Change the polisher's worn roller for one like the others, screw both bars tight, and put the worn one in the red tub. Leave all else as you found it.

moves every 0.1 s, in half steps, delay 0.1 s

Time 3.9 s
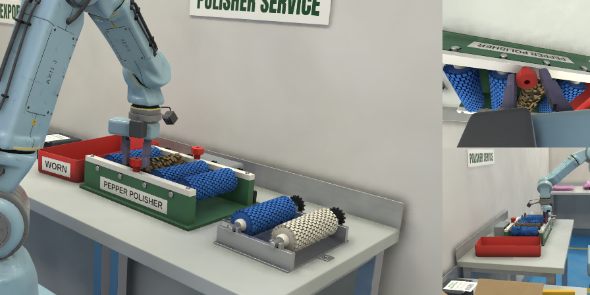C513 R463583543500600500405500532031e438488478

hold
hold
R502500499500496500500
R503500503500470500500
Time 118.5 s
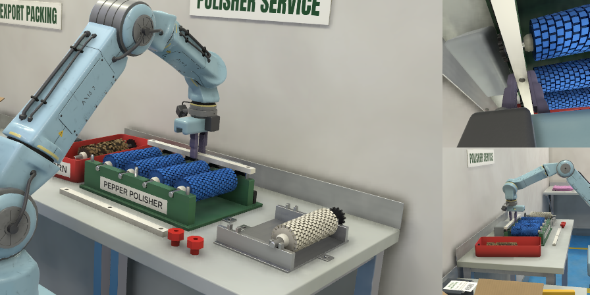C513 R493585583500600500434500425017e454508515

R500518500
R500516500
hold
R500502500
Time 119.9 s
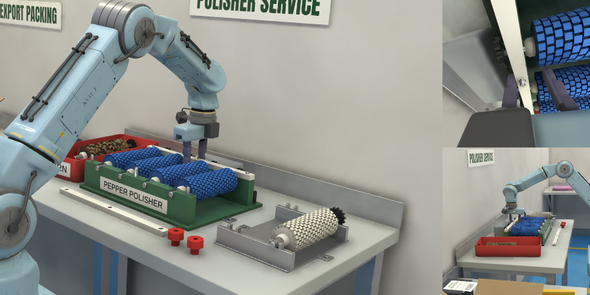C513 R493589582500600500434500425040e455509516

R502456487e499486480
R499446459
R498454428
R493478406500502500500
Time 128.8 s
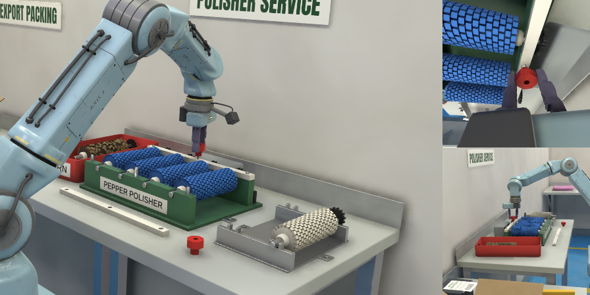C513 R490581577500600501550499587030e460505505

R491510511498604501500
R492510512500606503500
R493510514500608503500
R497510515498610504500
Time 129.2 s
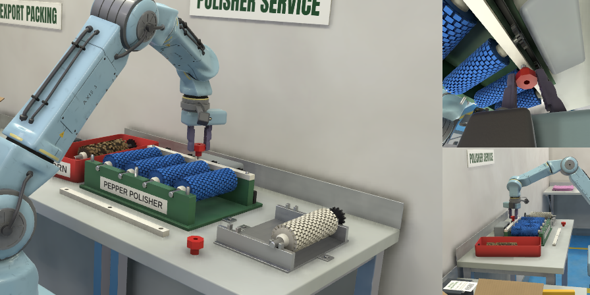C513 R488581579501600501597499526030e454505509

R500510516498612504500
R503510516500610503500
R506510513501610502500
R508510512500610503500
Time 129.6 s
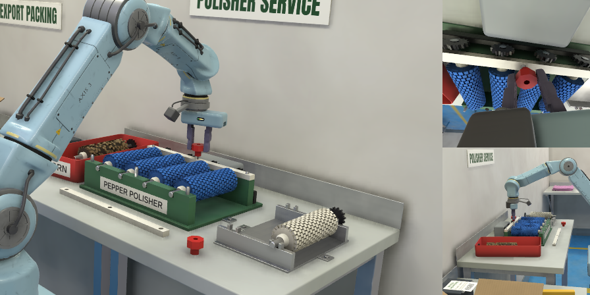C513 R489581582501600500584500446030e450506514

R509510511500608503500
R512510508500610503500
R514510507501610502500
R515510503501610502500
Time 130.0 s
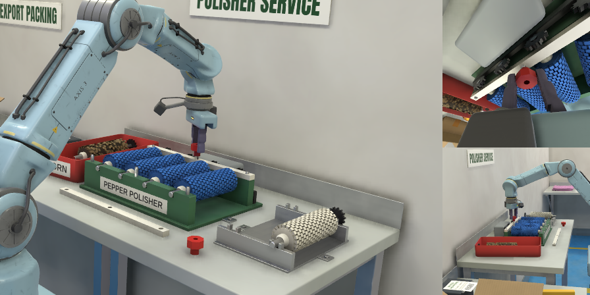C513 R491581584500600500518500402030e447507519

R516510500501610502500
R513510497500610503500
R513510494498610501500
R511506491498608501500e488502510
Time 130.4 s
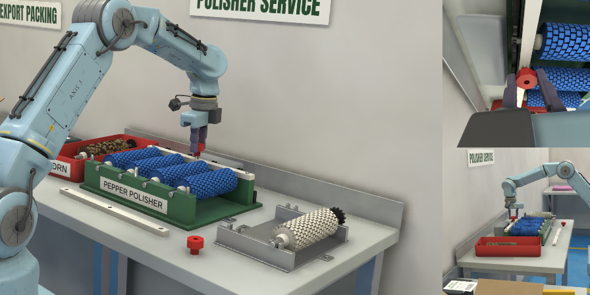C513 R494582584500600500439500421030e444509522

R506502489500610500500
R505502488500608500500
R502502487501608502500
R501502489501598502500
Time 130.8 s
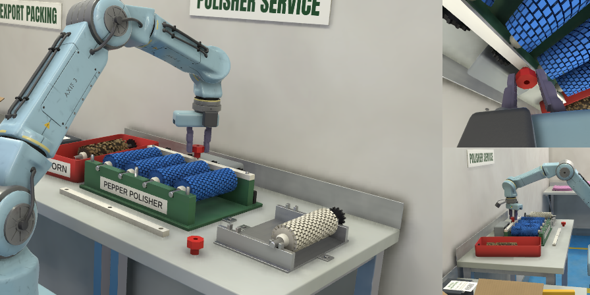C513 R495582581500600500400500491030e439509525

R499502493501578502500
R500502497501552502500
hold
R503502503500504500500
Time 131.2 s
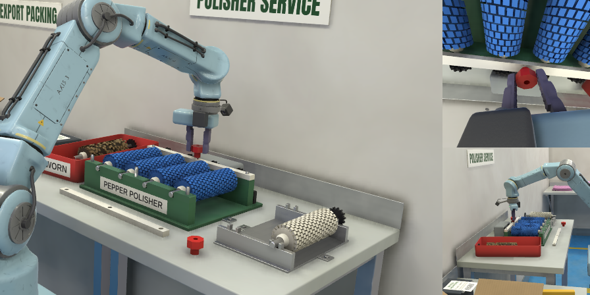C513 R495582579500600500408500540030e436509526

hold
R503502503500500500510
hold
hold
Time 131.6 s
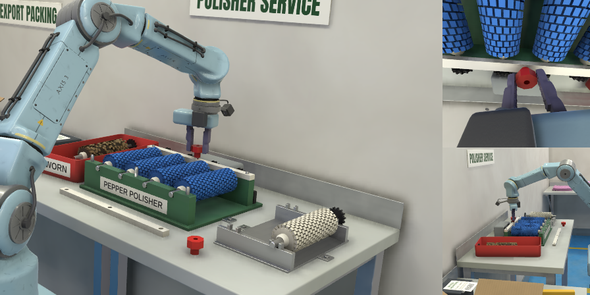C513 R495582579501600500409501540037e436509526

hold
hold
R504498502500478500500
R507498505500448500500
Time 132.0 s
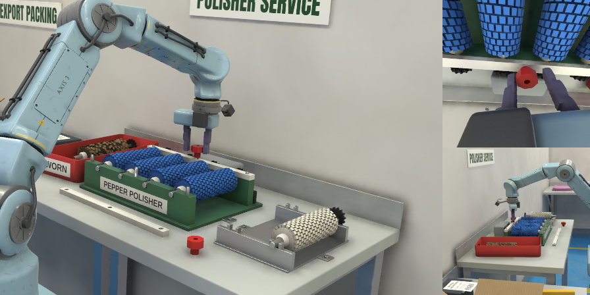C513 R495582580500600500406500534040e437509526

R507498508500422500500
R502500514500402500500
R497500515500396500500
R493500517500392500500
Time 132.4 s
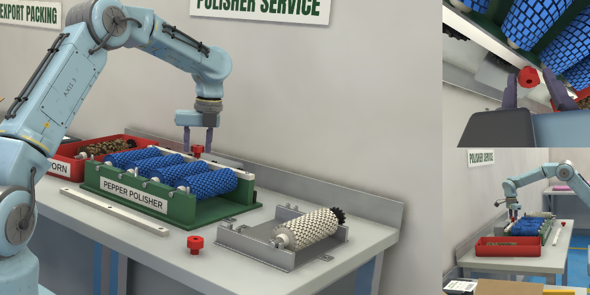C513 R496582582500600500406500467040e442509524

R490498516500392497500
R489500512500392497500
R485500507500392500500
R484500506500392500500
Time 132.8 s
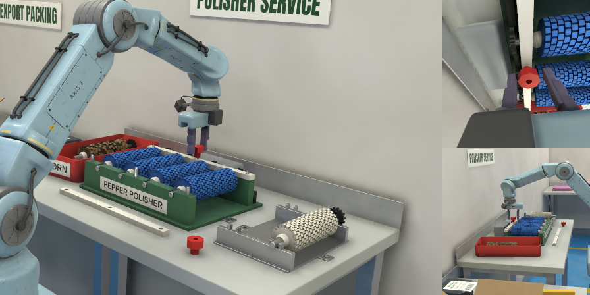C513 R493582585500600500461500408040e446509521

R481500503499392498500
R482500500499392498500
R483500496500392500500
R485500492500392500500
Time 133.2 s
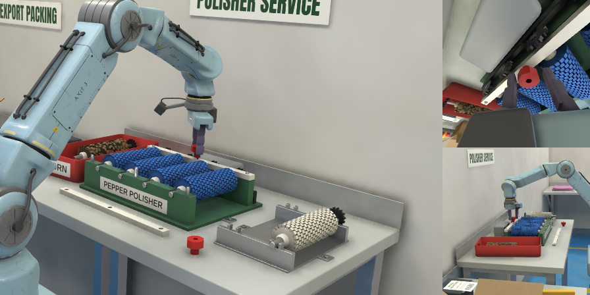C513 R489582585500600500541500409040e449507518

R486500491502392499500
R490500488502392499500
R491500484499394498500
R494500484499394498500
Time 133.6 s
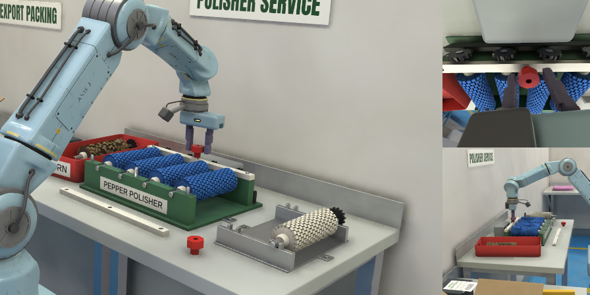C513 R487582582500600500595500468040e452505513

R498500483500394500500
R503500482500396500500
R505500485500398500500e526500475
R507500486502398499500e529502475
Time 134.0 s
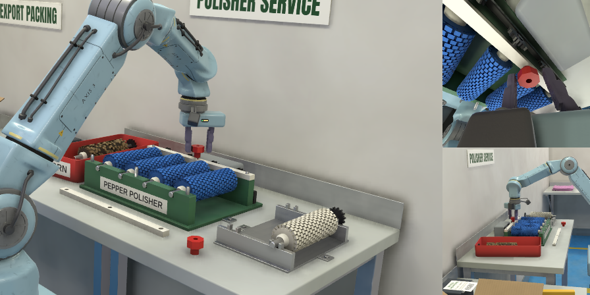C513 R487581579500600500589500546040e456505507

R512502487502398499500
R512500490500398500500
R515500493499396498500
R516500497499396498500
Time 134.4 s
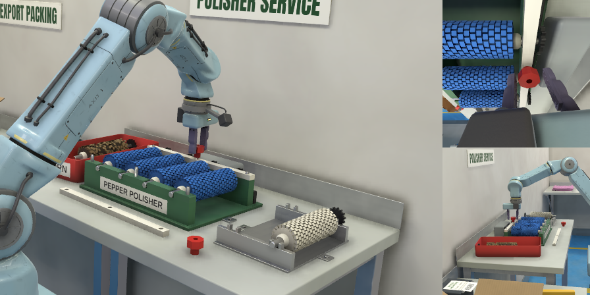C513 R490582576500600500530500595040e462506503

R516500500500402500500
R514502504500416500500
R508500506500438500500
R502500506500468500500
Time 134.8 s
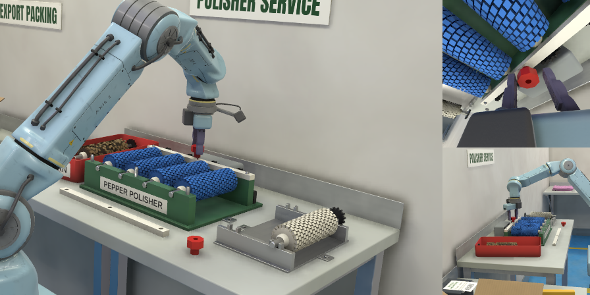C513 R493582577500600500468500595040e467509502

hold
R500500500
hold
R500500500500502500460
hold
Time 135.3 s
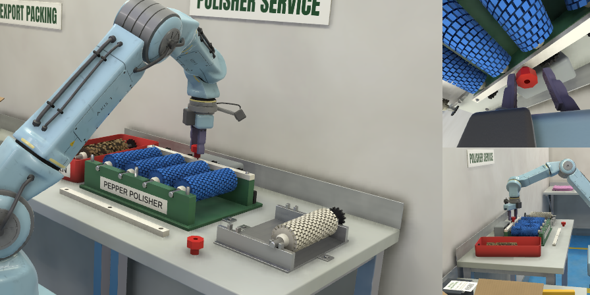C513 R493582577500600500465500594040e467509502

hold
hold
hold
hold
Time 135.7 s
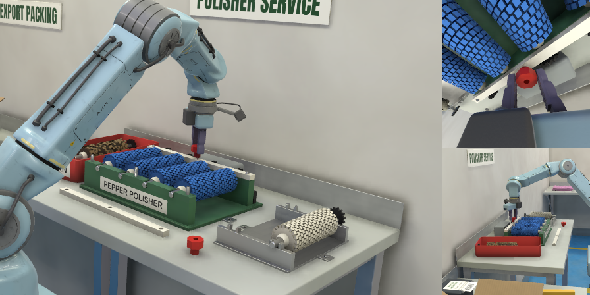C513 R493582577500600500465500594030e467509502

R499500498500510500500
R495500497500540500500
R490500498501570502500
R489500499501588502500
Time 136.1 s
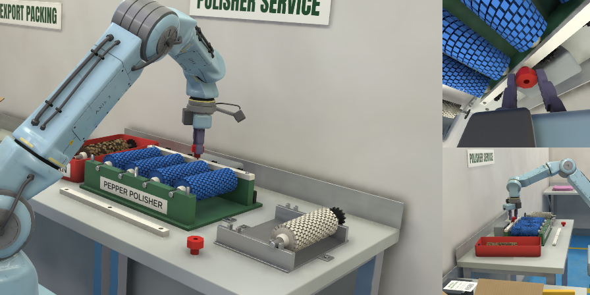C513 R492582577500600500493500600030e465508503

R486500502501598502500
R487500503501602502500
R487500506501602502500
R489500509500604500500
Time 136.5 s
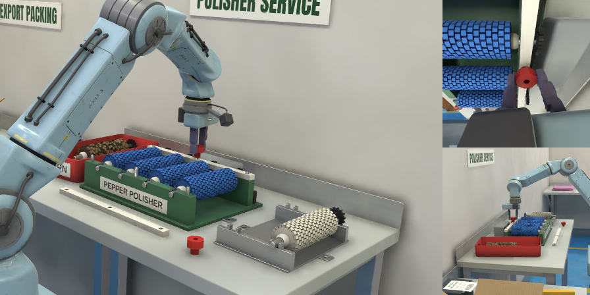C513 R489582578500600500564500577030e459505506

R491500511500604500500
R495500512501606502500
R496500514501608502500
R499500514500610500500
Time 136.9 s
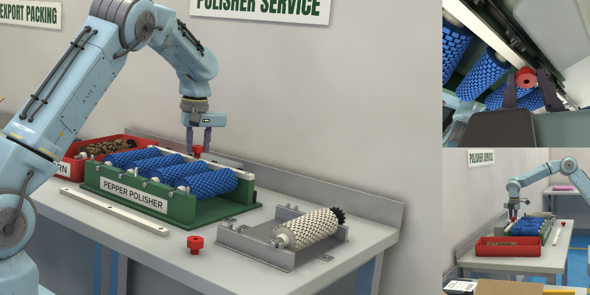C513 R488582581500600500600500506030e454505510

R502500514500606500500e487506519
R506500513501608502500
R508500512501608502500
R511500509500608503500
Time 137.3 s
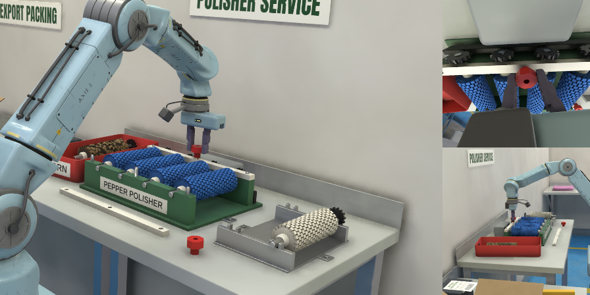C513 R489582583501600500573499431030e450506515

R512500508501608502500
R514500504501608502500
R514500501501606502500
R514500498501608502500
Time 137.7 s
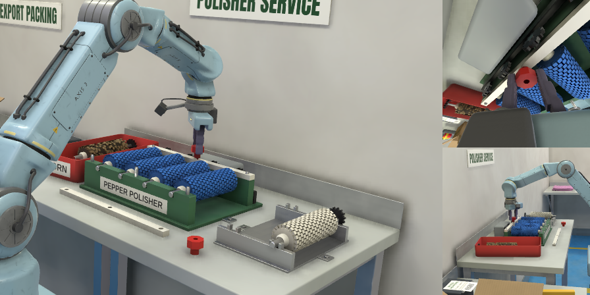C513 R491582585501600499499499400030e447508519

R515500495501608502500
R512500492501610502500
R512500490501610502500
R508500488501606502500
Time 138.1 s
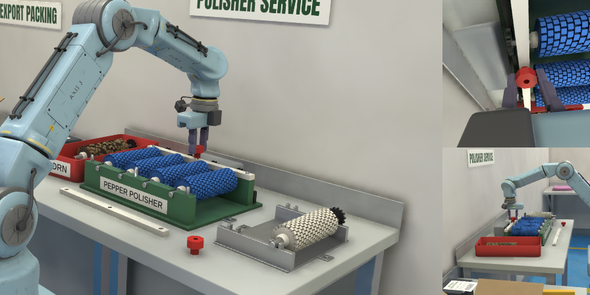C513 R494582583500600499425500433030e444509523

R507500486501606502500
R504500486500606500500
R501500486500606500500
R499500487500592500500
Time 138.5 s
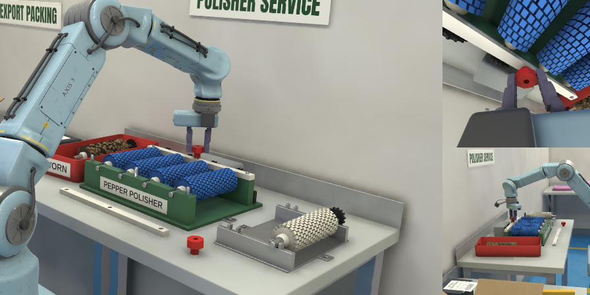C513 R495582581500600500400500508030e439509525

R498500489500574500500
R498500494500540500500
R500500497
hold
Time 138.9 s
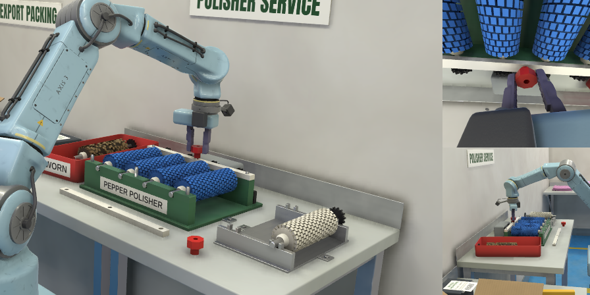C513 R495582579500600500409500541030e436509526

R500500500500500500500
hold
R500500500500500500511
hold
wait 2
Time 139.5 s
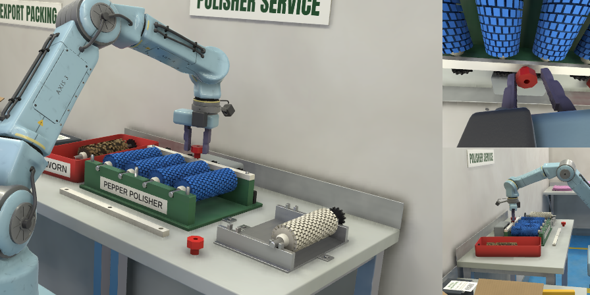C513 R495582579500600500409500542041e436509526

R500500500500494500500
R505500503500470500500
R509500508500440500500
R508500512500414500500
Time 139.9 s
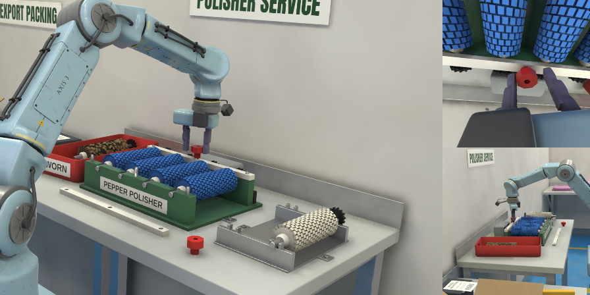C513 R496582580500600500404500526041e438509526

R500500516500398500500
R496500517499394498500
R493500517499392498500
R489500515500392500500
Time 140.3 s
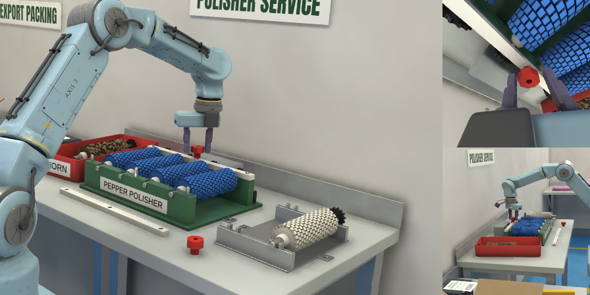C513 R495582583500600500412500452041e443510524

R486500512500392500500
R485500507502392499500
R484500506502392499500
R483500502499394498500
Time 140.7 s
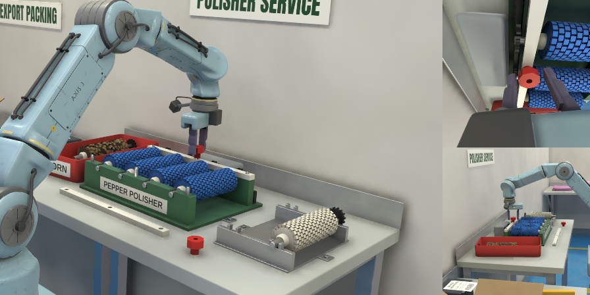C513 R492582585500600500476500403041e447509520

R483500499499392498500
R482500494500392500500e519490476
R485500492500392500500e519490473
R488500489500394497500
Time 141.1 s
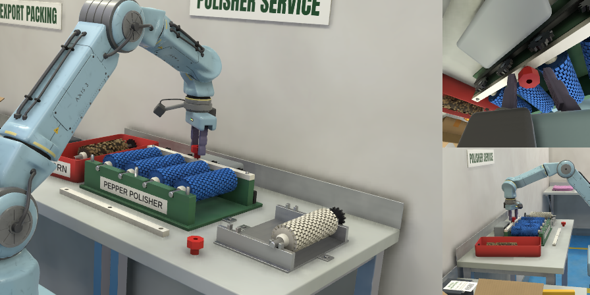C513 R489582585500600500556500417041e451507516

R488500486500394497500
R493498482500390500500
R497500481500392500500
R500500484500396500500
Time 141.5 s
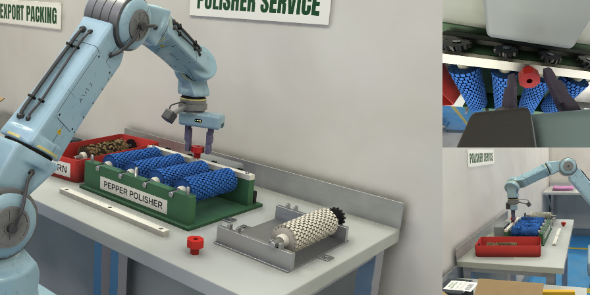C513 R487582582500600500599500484041e454505510

R501500483499396498500
R505502485499396498500
R509500486500398500500
R511500488500398500500
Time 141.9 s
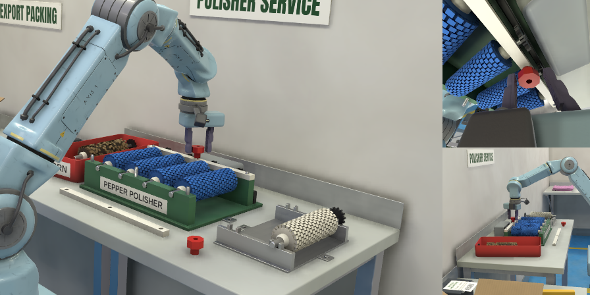C513 R488582578500600500580500560041e458505506

R513500491500398500500
R515500493500400500500
R517500496500400500500
R514500501500408500500
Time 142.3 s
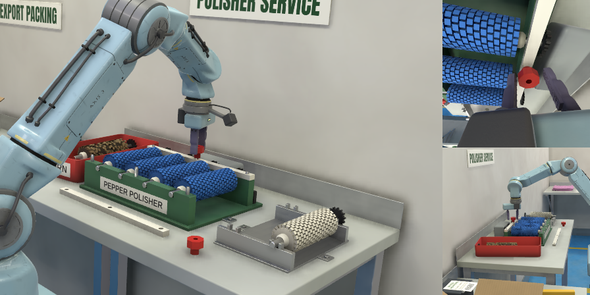C513 R491582576500600500515500599041e464507503

R511502506500422500500
R508500506502444499500
R504498502500474500500
R500500500
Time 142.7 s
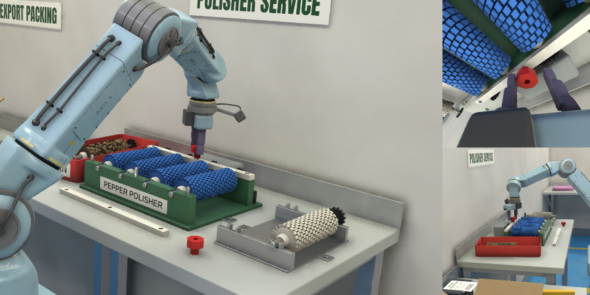C513 R493582577500600500465500594041e467509502

hold
hold
R500500500500500500460
hold
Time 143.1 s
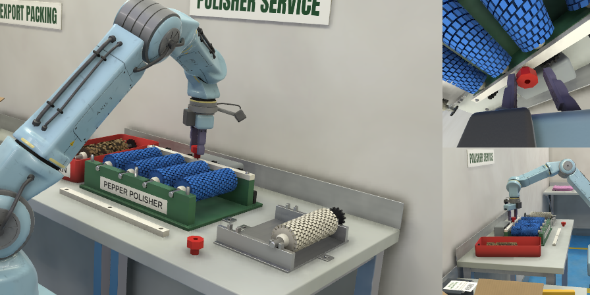C513 R493582577500600500464500593039e467509503

hold
R500500500
hold
hold
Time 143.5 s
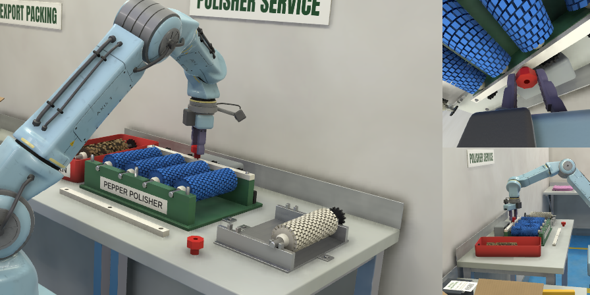C513 R493582577500600500464500593030e467509503

R499500498500518500500
R493500498500548500500
R490500498500574500500e487492501
R487500501501592502500
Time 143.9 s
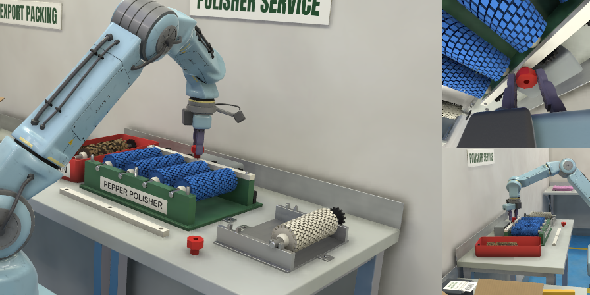C513 R492582577500600500496500600030e465508503

R487500503501600502500
R488500505500602500500
R488500508500602500500
R489500509500602500500
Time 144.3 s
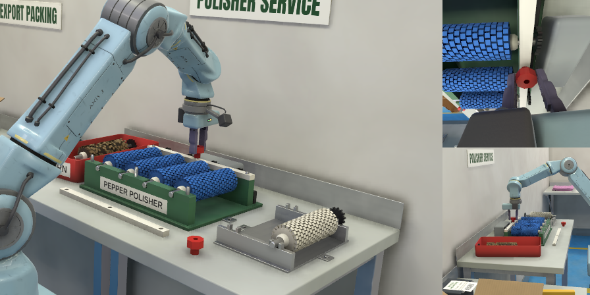C513 R489582578500600500566500575030e459506506

R492500512501604502500
R495500512501606502500
R496500514500608500500
R499500514500608500500
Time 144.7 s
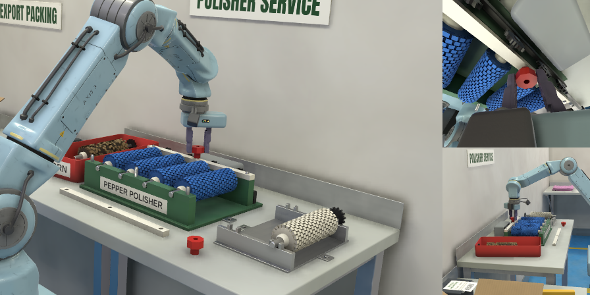C513 R488582581500600500600500503030e454505510

R503500513501608502500
R506500513501610502500
R508500512501608502500
R511500509501606502500
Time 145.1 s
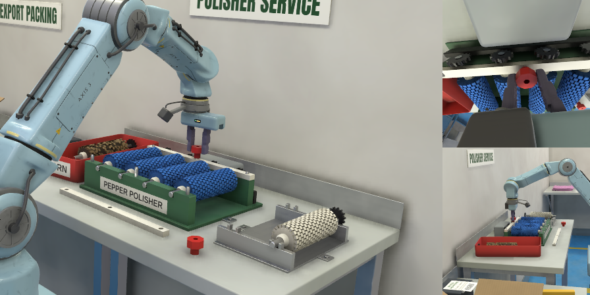C513 R489582584501600500570499429030e450506515

R511500506501606502500
R514500504501610502500
R514500501503608503500
R514500498501608502500
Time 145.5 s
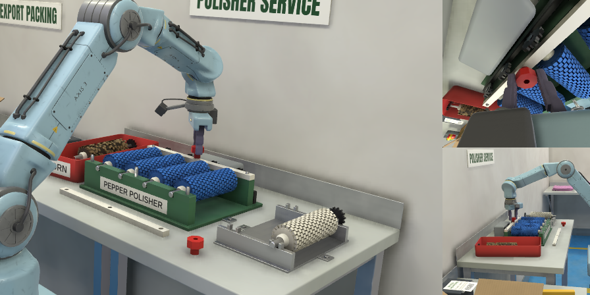C513 R492582585500600499495499400030e447508520

R513500497501606502500
R512500492501608502500
R511500491501608502500
R508500488500608500500e487500506
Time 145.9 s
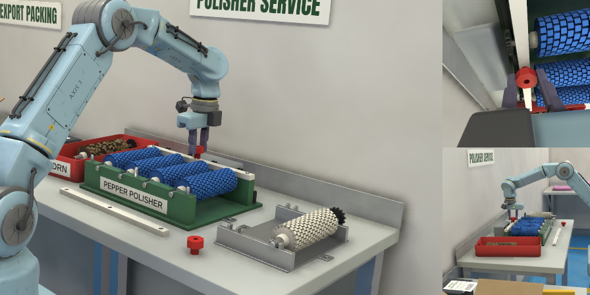C513 R494582583500600500424500435030e443509523

R505500488500608500500
R504500486501610502500
R501500486501604502500
R498500489501586502500
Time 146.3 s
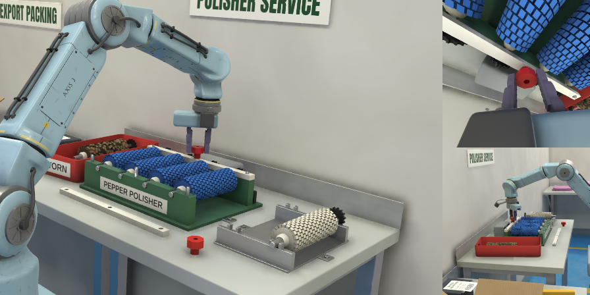C513 R495582580500600500401500510030e439509525

R498500491500568500500
R499500496500534500500
R500500500501510502500
R500500500
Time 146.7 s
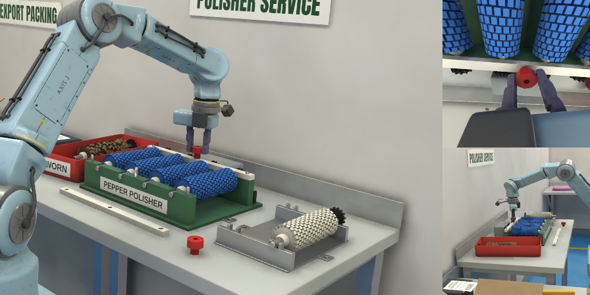C513 R495582579501600500409500541030e437509526

hold
R500500500500500500510
hold
hold
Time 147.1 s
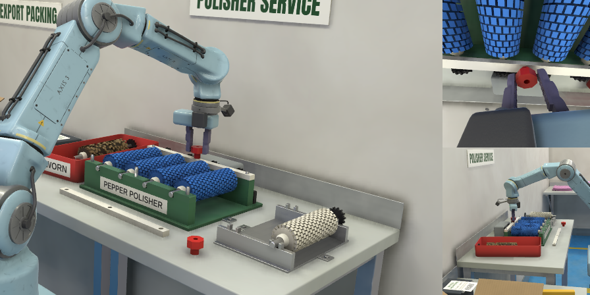C513 R495582579501600500409501541041e436509526

hold
R501500502501490502500
R507500505500462500500
R509500508500434500500
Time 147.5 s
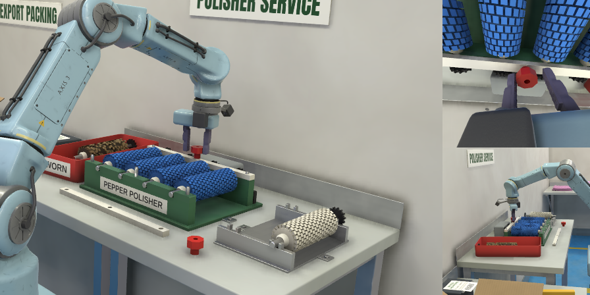C513 R495582580500600500404500529040e438509525

R505502512500412500500
R500500516499398498500
R494500518499394498500
R492500515500392500500
